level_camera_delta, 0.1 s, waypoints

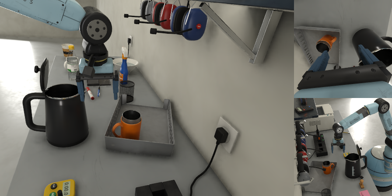R -127 301 563, 2 99 13, -98 5 -19, 94. Camera 518, 5 46 88, 100 -10 0

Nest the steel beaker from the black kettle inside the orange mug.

done
